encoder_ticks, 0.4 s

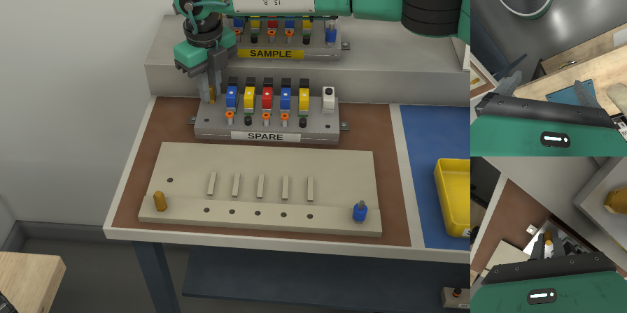R joints 83 24 -91 48 -92 83 31, 787 -261 39, 0 0 -100, -12 -99 0, 16. L joints 70 58 -51 117 -89 114 -125, 497 316 220, 0 0 -100, 0 100 0, 110. Torso joints 675. Base. Camera 226 255 636, 49 -50 -72, -75 -66 -5
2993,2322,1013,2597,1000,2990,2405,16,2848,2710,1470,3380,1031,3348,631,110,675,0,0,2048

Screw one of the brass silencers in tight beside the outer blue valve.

2997,2320,1005,2592,1008,2987,2966,0,2849,2709,1470,3380,1032,3349,632,110,674,0,0,2048
